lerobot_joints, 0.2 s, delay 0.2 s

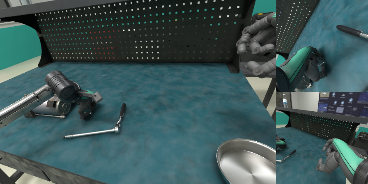R joints 117 63 -74 120 81 -46 59, 561 -68 1040, 18 59 -78, 91 20 36, 17, tips 17 25 107, 17 70 108, 6 44 74, -10 40 66, -21 39 60. L joints 64 70 -39 106 48 -75 28, 601 401 800, -2 24 -97, -100 -7 0, 11, tips 17 -29 106, 18 -66 108, 6 -44 74, -10 -41 65, -22 -39 59. Torso joints 109. Head 19 13. Camera 234 30 1158, 80 32 -51, 31 -95 -10
{"right_j1.pos": 116.8, "right_j2.pos": 63.1, "right_j3.pos": -74.0, "right_j4.pos": 119.6, "right_j5.pos": 81.3, "right_j6.pos": -46.1, "right_j7.pos": 58.5, "right_grip.pos": 18, "right_thumb_x.pos": 16.6, "right_thumb_y.pos": 24.6, "right_thumb_z.pos": 106.8, "right_index_x.pos": 16.9, "right_index_y.pos": 69.7, "right_index_z.pos": 108.0, "right_middle_x.pos": 6.4, "right_middle_y.pos": 43.7, "right_middle_z.pos": 74.2, "right_ring_x.pos": -9.9, "right_ring_y.pos": 40.2, "right_ring_z.pos": 66.2, "right_little_x.pos": -21.1, "right_little_y.pos": 38.8, "right_little_z.pos": 59.7, "left_j1.pos": 63.6, "left_j2.pos": 69.7, "left_j3.pos": -39.5, "left_j4.pos": 105.5, "left_j5.pos": 48.2, "left_j6.pos": -75.2, "left_j7.pos": 28.2, "left_grip.pos": 12, "left_thumb_x.pos": 17.4, "left_thumb_y.pos": -28.6, "left_thumb_z.pos": 106.3, "left_index_x.pos": 17.8, "left_index_y.pos": -65.9, "left_index_z.pos": 108.2, "left_middle_x.pos": 6.0, "left_middle_y.pos": -43.6, "left_middle_z.pos": 73.9, "left_ring_x.pos": -9.8, "left_ring_y.pos": -40.7, "left_ring_z.pos": 65.2, "left_little_x.pos": -21.6, "left_little_y.pos": -38.8, "left_little_z.pos": 59.5, "t1.pos": 108.9, "pan.pos": 19.0, "tilt.pos": 13.3}

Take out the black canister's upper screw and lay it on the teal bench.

{"right_j1.pos": 116.8, "right_j2.pos": 63.1, "right_j3.pos": -74.0, "right_j4.pos": 119.6, "right_j5.pos": 81.3, "right_j6.pos": -46.1, "right_j7.pos": 58.5, "right_grip.pos": 18, "right_thumb_x.pos": 16.6, "right_thumb_y.pos": 24.5, "right_thumb_z.pos": 106.8, "right_index_x.pos": 17.3, "right_index_y.pos": 69.3, "right_index_z.pos": 107.5, "right_middle_x.pos": 6.4, "right_middle_y.pos": 44.0, "right_middle_z.pos": 74.4, "right_ring_x.pos": -9.9, "right_ring_y.pos": 40.2, "right_ring_z.pos": 66.2, "right_little_x.pos": -20.8, "right_little_y.pos": 38.7, "right_little_z.pos": 59.7, "left_j1.pos": 65.2, "left_j2.pos": 69.7, "left_j3.pos": -38.5, "left_j4.pos": 106.0, "left_j5.pos": 49.1, "left_j6.pos": -77.2, "left_j7.pos": 27.5, "left_grip.pos": 12, "left_thumb_x.pos": 17.3, "left_thumb_y.pos": -28.6, "left_thumb_z.pos": 106.2, "left_index_x.pos": 17.8, "left_index_y.pos": -65.8, "left_index_z.pos": 108.1, "left_middle_x.pos": 5.9, "left_middle_y.pos": -43.8, "left_middle_z.pos": 73.7, "left_ring_x.pos": -9.8, "left_ring_y.pos": -40.4, "left_ring_z.pos": 65.1, "left_little_x.pos": -21.4, "left_little_y.pos": -38.9, "left_little_z.pos": 59.7, "t1.pos": 108.9, "pan.pos": 19.0, "tilt.pos": 13.4}
